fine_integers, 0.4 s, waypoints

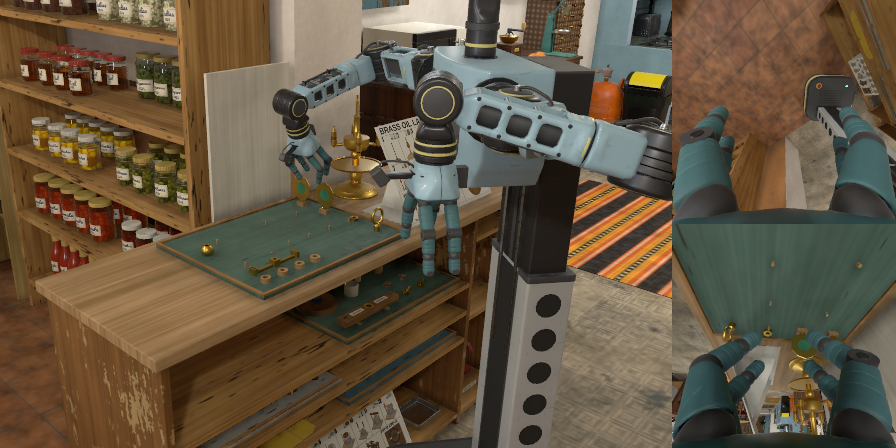R 327 -435 178, -28 -31 -91, 73 -68 0, 46, tips 18 -31 131, 19 31 131, -19 30 131, -19 -31 131. L 263 429 335, 0 0 -100, 0 -100 0, 112, tips 19 66 131, 19 -66 131, -19 -66 131, -19 66 131. Base. Camera 552 1350 751, -15 -92 -37, -99 16 1
32732,-43455,17765,26678,11636,-5854,4560,1836,-3114,13062,1857,3066,13091,-1857,3046,13087,-1857,-3064,13082,26340,42866,33524,-31408,-3,27,11170,1857,6610,13104,1857,-6610,13103,-1857,-6609,13103,-1857,6612,13102,0,0,0

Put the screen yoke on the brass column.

40756,-29338,12097,27820,10359,-5181,4607,1833,-3172,13057,1857,3173,13052,-1857,3070,13091,-1857,-3065,13055,26354,42914,33497,-31417,-4,20,11170,1857,6611,13104,1857,-6610,13103,-1857,-6610,13103,-1857,6615,13101,-1,-4,-5
